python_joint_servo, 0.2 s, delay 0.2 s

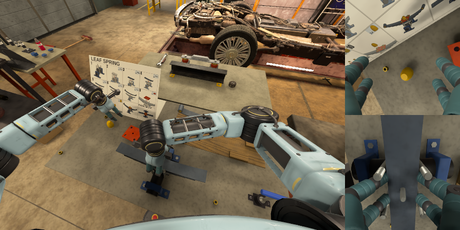R joints 65 14 -90 112 66 -94 121, 309 28 133, 0 -1 -100, 91 -41 1, 36, tips 18 -26 130, 19 26 131, -19 26 131, -19 -26 131. L joints 61 46 -69 84 -125 69 -108, 611 268 138, 39 2 -92, -76 -56 -34, 94, tips 18 55 131, 19 -56 131, -19 -55 131, -19 55 131. Torso joints 775. Base. Head -6 52. Camera 130 -7 664, 62 -6 -79, -10 -100 0
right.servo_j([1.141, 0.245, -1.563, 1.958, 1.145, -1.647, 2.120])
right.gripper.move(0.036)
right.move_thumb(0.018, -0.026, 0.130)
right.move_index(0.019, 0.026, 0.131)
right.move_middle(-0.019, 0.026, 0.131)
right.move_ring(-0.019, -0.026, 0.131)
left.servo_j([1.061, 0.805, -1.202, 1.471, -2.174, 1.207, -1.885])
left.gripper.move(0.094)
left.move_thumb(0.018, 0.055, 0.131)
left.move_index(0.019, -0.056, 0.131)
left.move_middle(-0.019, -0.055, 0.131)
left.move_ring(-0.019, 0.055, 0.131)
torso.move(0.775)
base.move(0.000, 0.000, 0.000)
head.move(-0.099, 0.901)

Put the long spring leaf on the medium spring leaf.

right.servo_j([1.132, 0.241, -1.572, 1.945, 1.132, -1.638, 2.114])
right.gripper.move(0.022)
right.move_thumb(0.018, -0.023, 0.129)
right.move_index(0.019, 0.020, 0.130)
right.move_middle(-0.019, 0.020, 0.130)
right.move_ring(-0.019, -0.020, 0.130)
left.servo_j([1.061, 0.804, -1.202, 1.468, -2.174, 1.206, -1.887])
left.move_index(0.019, -0.055, 0.131)
left.move_ring(-0.019, 0.056, 0.131)
head.move(-0.101, 0.901)
